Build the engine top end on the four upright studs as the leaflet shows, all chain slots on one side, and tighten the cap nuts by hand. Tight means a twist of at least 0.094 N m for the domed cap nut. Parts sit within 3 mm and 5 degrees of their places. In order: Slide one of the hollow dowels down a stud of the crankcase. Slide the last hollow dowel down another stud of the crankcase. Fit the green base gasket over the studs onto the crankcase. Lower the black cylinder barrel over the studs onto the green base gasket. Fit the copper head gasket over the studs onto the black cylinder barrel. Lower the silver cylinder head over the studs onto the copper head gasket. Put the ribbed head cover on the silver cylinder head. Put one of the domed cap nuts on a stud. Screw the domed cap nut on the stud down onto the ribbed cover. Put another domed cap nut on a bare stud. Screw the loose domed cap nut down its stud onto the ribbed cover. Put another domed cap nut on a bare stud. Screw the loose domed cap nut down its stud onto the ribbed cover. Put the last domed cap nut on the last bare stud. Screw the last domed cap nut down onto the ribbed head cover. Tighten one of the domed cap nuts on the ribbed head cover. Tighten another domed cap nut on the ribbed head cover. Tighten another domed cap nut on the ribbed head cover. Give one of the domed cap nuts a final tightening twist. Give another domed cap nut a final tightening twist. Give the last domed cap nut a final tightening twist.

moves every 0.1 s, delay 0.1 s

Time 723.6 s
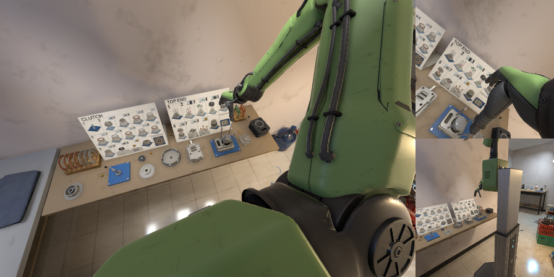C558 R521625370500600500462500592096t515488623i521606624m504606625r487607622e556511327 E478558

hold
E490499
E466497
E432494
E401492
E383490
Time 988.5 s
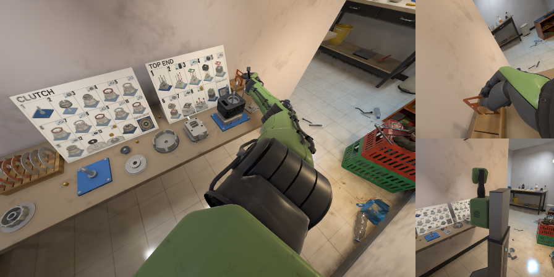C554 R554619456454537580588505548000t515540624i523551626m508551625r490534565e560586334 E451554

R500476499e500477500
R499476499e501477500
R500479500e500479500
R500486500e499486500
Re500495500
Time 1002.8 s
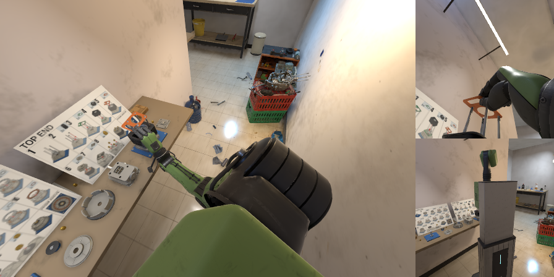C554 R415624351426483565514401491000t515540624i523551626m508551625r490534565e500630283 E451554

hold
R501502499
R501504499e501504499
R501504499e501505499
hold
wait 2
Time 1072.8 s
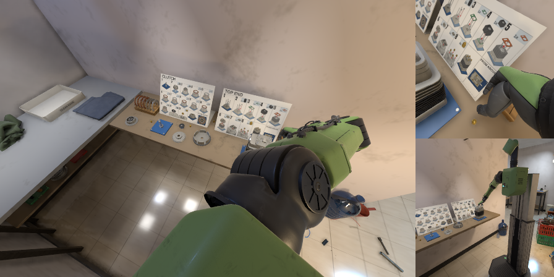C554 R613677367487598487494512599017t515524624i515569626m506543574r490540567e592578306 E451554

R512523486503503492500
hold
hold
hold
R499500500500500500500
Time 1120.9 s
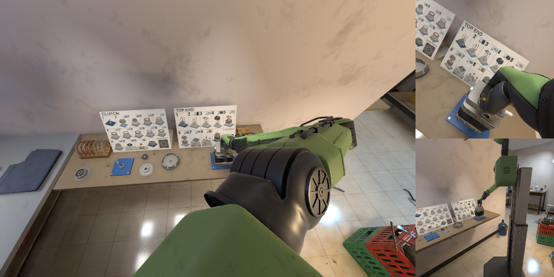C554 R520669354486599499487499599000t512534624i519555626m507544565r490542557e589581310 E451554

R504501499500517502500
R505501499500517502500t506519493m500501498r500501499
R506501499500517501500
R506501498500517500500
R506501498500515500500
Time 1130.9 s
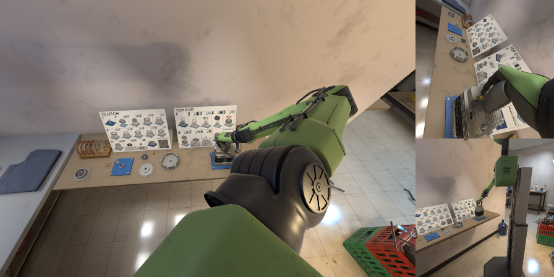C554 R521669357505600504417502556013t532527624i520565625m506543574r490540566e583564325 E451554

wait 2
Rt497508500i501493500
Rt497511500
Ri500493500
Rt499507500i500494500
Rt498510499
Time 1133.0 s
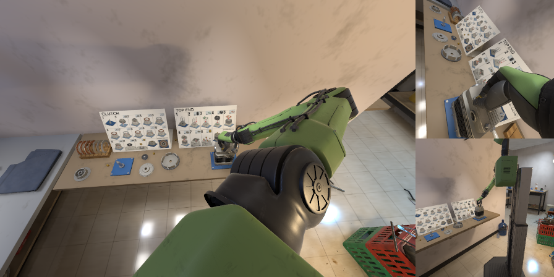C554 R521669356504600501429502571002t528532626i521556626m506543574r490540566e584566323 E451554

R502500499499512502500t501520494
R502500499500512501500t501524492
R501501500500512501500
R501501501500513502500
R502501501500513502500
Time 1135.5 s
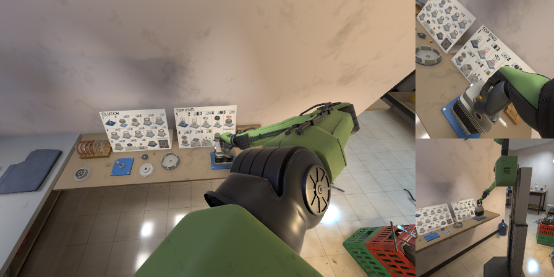C554 R522669356498600499456500590012t522527624i519564626m506543574r490541566e587572317 E451554

R498489499501506497500i495507499
R496484499502508497500i499503500
R495482499502508497500
R497488499501505498500
hold
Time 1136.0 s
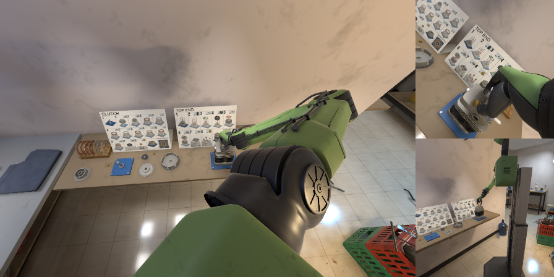C554 R521662356502600502467499594018t515524624i515569625m506543574r490541566e584565324 E451554

R500500500500501500500
hold
hold
hold
B502500505
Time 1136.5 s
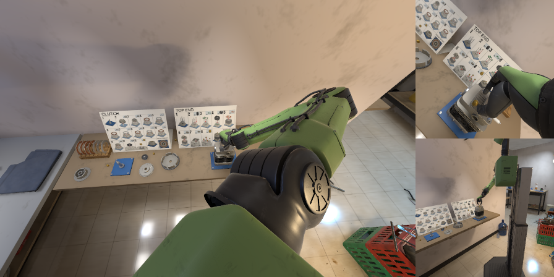C554 R521662356502600502467499594018t515524624i515569625m506543574r490541566e583565324 E451554

B505500515
B508500527
R498500501 B511500538
B515501548
B518501557
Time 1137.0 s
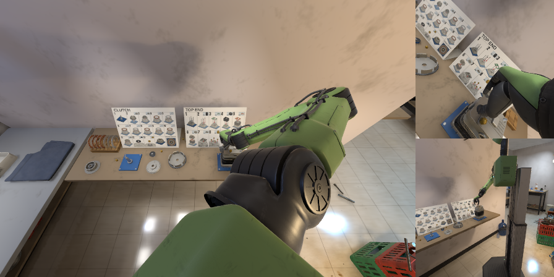C554 R520662356502600502467499595018t515524624i515569625m506543574r490541566e583565324 E451554

R498500500 B520501563
R498500500500499500500 B522501569
B523502575
B524502579
B525502580
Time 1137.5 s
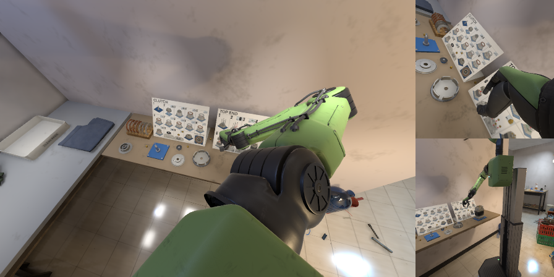C554 R520662356502600502467499594018t515524624i515569625m506543574r490541566e583565324 E451554

B525502579
B524502578
B523502575
B522502571
B520502565
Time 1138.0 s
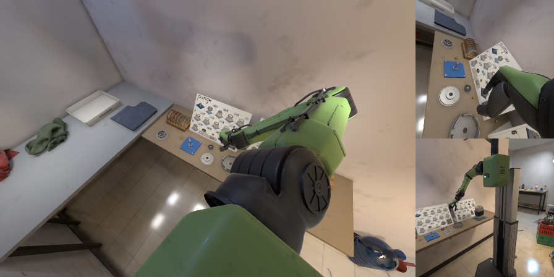C554 R520662355502600502467499594018t515524624i515569625m506543574r490541566e583565324 E451554

B518501557
B516501548
B513501539
B509501530
R501500499500501500500 B505501519
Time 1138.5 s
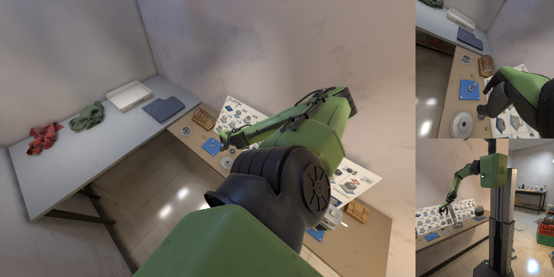C554 R521662355502600502467499594018t515524624i515569625m506543574r490541566e584565324 E451554

hold
R502500499
hold
hold
hold
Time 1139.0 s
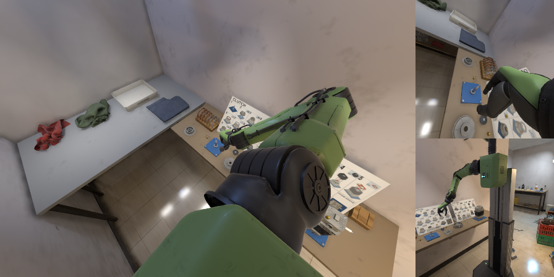C554 R521662356502600502467499594018t515524624i515569625m506543574r490541566e583565324 E451554

hold
hold
hold
R515505516503509500500 B500500500
R529511533506518500500
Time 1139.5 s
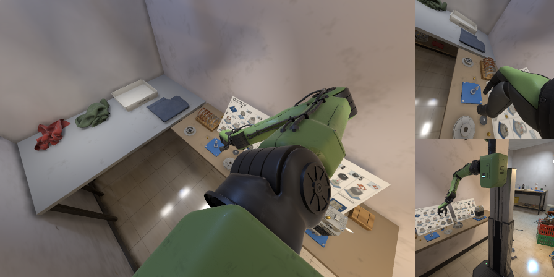C554 R523663358502600503472497596018t515524624i515569625m506543574r490541566e584567323 E451554

R537515538507523501500
R539517534506525502500
R541521528505526503500
R542525522504526503500
R542529514503526502500
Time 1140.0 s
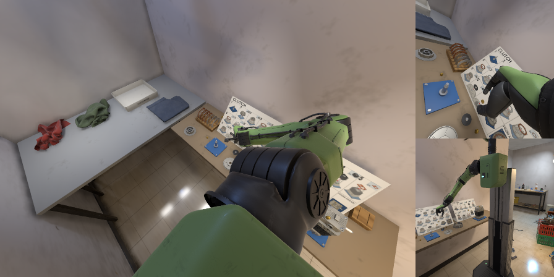C554 R544674375502599512517488598018t515524624i515569625m506543574r490541566e587583311 E451554

R541532507501527501500
R538536498500526501500
R534539490498525502500
R527541482497524502500
R520539479496521501500
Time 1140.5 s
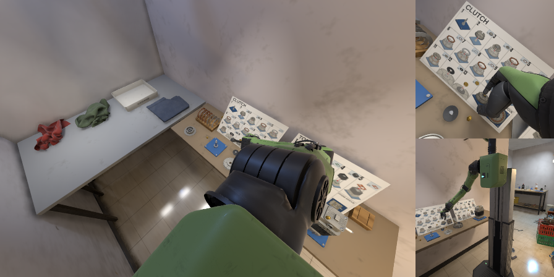C554 R563694372504600508560491579018t515524624i515569625m506543574r490541566e580603299 E451554

R511524485497513501500
R504507494499505500500
R501499500
hold
R500500501
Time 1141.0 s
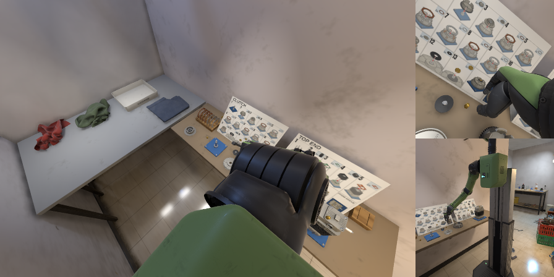C554 R566700368504600506569493572018t515524624i515569625m506543574r490541566e577608297 E451554

R499504500e500504500
R499509500e500510500
R500512500e501512500
R500509500e501509500
hold
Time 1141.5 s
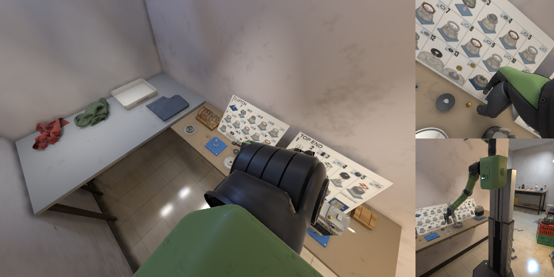C554 R566701368504600506569493572018t515524624i515569625m506543574r490541566e577608297 E451554

hold
R499501500500498500500
R496511504498491501500
R493521508496484503500
R493524507497486503500
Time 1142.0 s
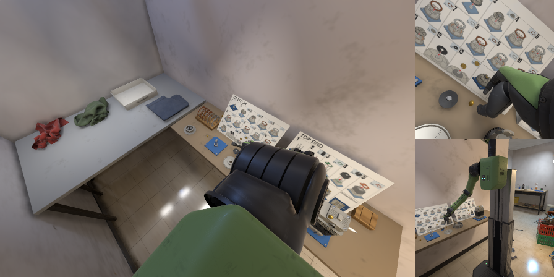C554 R565705370501600503560497580018t515524624i515569625m506543574r490541566e575610297 E451554

R495519505498493502500
R496514503499499501500
R498510501499501501500
R498508500499502501500
R499507499499503500500
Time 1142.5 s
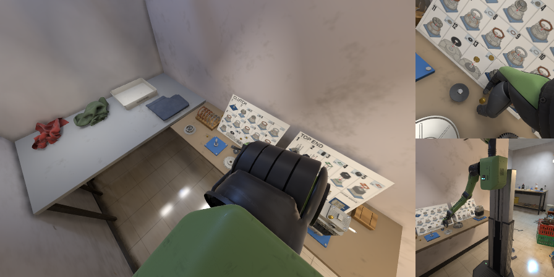C554 R563713371499600500556501583018t515524624i515569625m506543574r490541566e568615298 E451554

R499505500
R500502500500502500500
R500500500
hold
hold
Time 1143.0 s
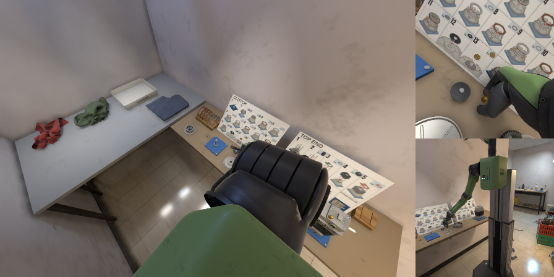C554 R563714371499600500558501581018t515524624i515569625m506543574r490541566e566616298 E451554

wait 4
R502500500
R504500500i500500501
R504500500
hold
hold
Ri499501499
hold
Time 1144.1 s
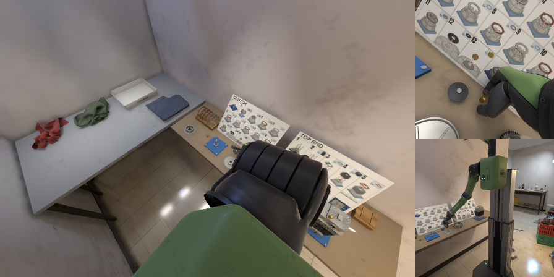C554 R564714371499600500558501581017t515524624i515569626m506543574r490541566e567616298 E451554

hold
hold
hold
Rt500504500i500496500
hold
hold
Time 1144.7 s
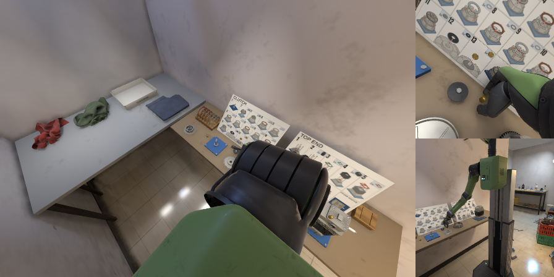C554 R564714371499600500558501581014t515527624i515567625m506543574r490541566e566616298 E451554

Rt500503500i500496500
Ri500496500
Rt500503500i501496500
Rt500503500i501495500
Rt500503500
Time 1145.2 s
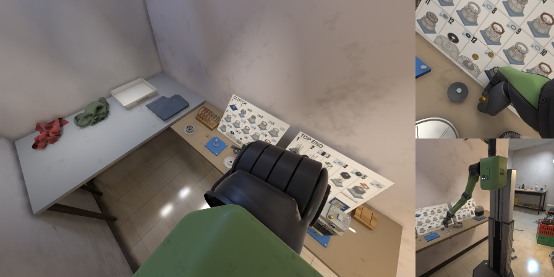C554 R564714371499600500558501581007t515531624i516562625m506543574r490541566e566616298 E451554

Rt500503500i500496500
Rt500503500i500495500
Rt499503500i500495500
R500500499t500501500i500498499
Rt500506498i501493497m500500498r500500498
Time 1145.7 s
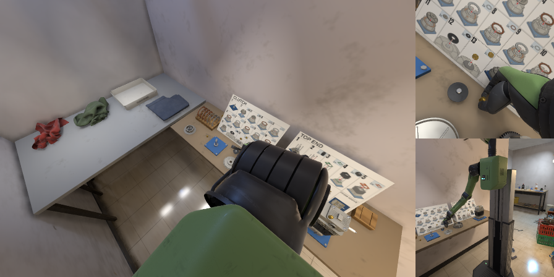C554 R564714371499600500558501581003t515533624i516558626m506543574r490541566e567616298 E451554

Rt502512496i502489495m500500497r500500497
Rt502514495i502487495m500500497
Rm500500497r500500497
Rm500500497r500500497
Rm500500497
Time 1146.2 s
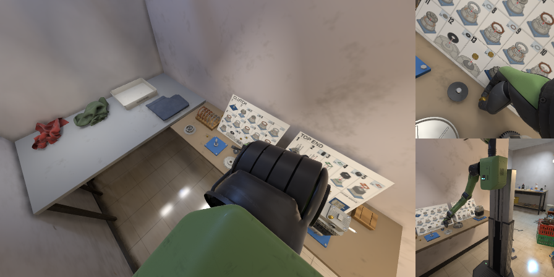C554 R564714371499600500558501581002t515534624i516557625m506544570r490541562e567616298 E451554

Rm500500497r500500497
R500497500
R500492500501499499500m500500497r500501497
R500487500
R499485499502500500500m500500497r500501498
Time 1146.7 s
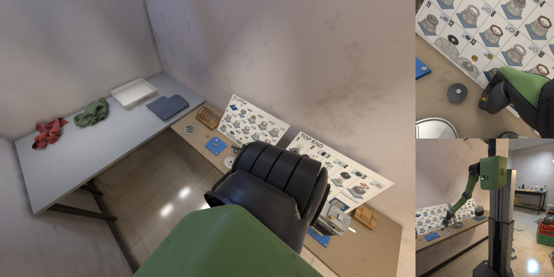C554 R564711371500600501558499582002t515534624i516557625m506544566r490541558e569614298 E451554

R495483500502499501500
R489478504503497501500m500501497r499501499
R479474508504494503500
R467471513505490505500
R458469514505487507500
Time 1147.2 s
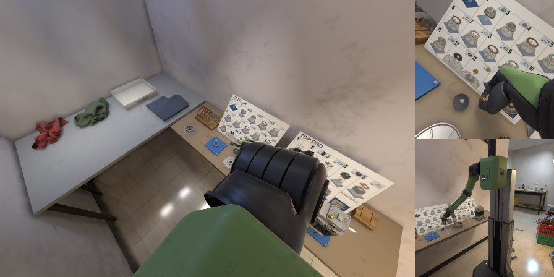C554 R555699374495600508551496586002t515534624i516557625m506545563r489543556e577607299 E451554

R454467511505485507500
R454467506505485507500
R453466502505485507500
R453466497504485507500
R454467493504485507500
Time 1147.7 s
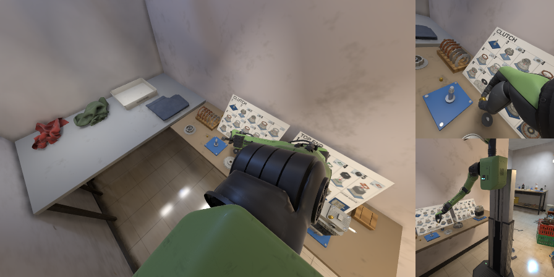C554 R530681377480597513526493596002t515534624i516557625m506545563r489543556e581600303 E451554

R454467488503484507500
R455468484503484507500
R457468480502485507500
R459468476502485507500
R460468473501484507500
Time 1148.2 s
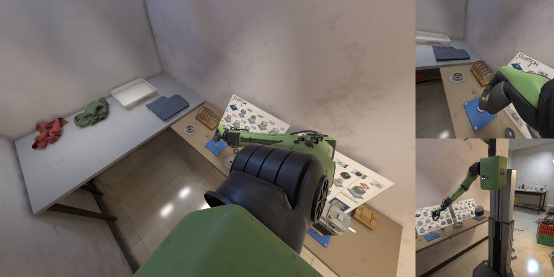C554 R505663368465593509499490599002t515534624i516557625m506545563r489543556e584592308 E451554

R462469470501484506500
R465470467500485506500
R467470464500485506500
R469470462500485506500
R472471460499485506500
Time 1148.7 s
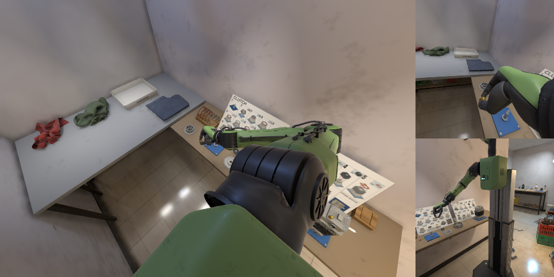C554 R486647350454589499473487595002t515534624i516557625m506545563r489543556e585585312 E451554

R479477468499488505500
R490489483
R498497496499498501500
hold
hold
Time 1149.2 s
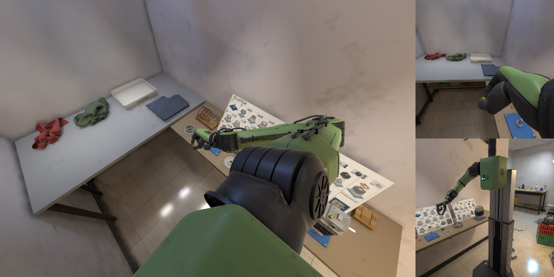C554 R481640341450586492463487592002t515534624i516557625m506545563r489543556e585582315 E451554

hold
hold
hold
R500496500e500498498
R500490500e500492498
R500487500e500489499
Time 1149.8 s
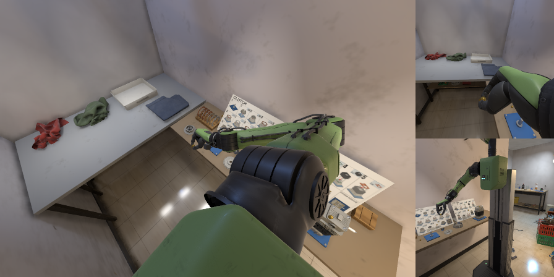C554 R481640341450586492463487592002t515534624i516557625m506545563r489543556e585581314 E451554

R500491500e500493500
Re500498501
hold
hold
hold
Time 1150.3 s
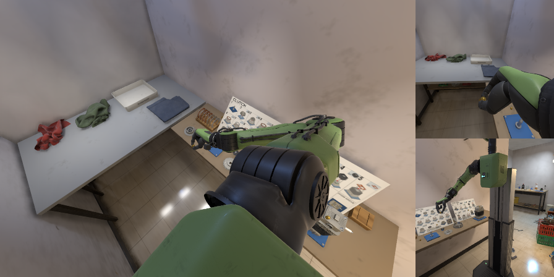C554 R481641341450586492463487592002t515534624i516557625m506545563r489543556e585582314 E451554

B499500500
B492500498
R500500499 B479500496
B465500493
B453500491
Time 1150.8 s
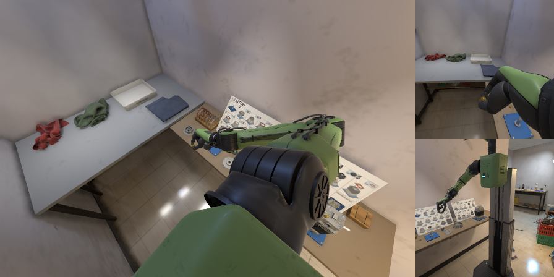C554 R482641340450586492463487592002t515534624i516557625m506545563r489543556e589582311 E451554

B445501489
B439501487
B437501488
B439501489
B445500490
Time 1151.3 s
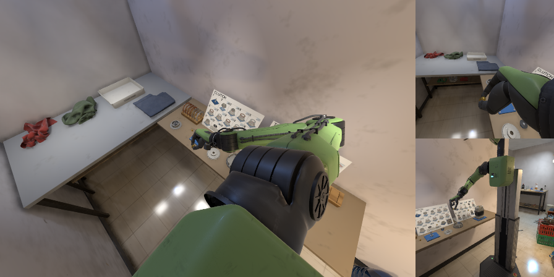C554 R481641341450586492463487592002t515534624i516557625m506545563r489543556e588582312 E451554

B452500491
B463500492
B476500494
B490500497
B499500493
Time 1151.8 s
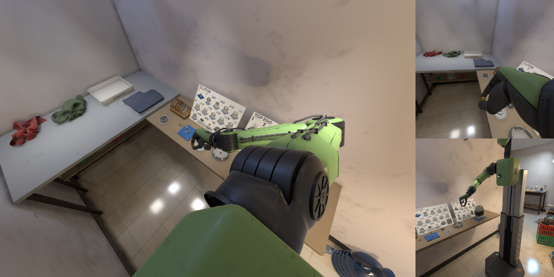C554 R481640341450586493463486592002t515534624i516557625m506545563r489543556e584582315 E451554

B502500483
B501500470
B500500457
B499500446
B499500438
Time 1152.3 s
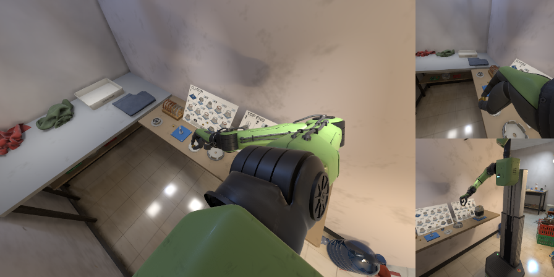C554 R481641341450586492463487592002t515534624i516557625m506545563r489543556e588582312 E451554

B500500431
B501500426
R499500501 B500500423
B500500422
B500500422
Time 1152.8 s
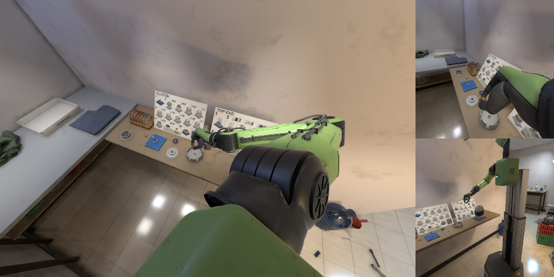C554 R481641341450586492463487592002t515534624i516557625m506545563r489543556e588582312 E451554

B500500426
B500500432
B500500439
B500500448
B500500459
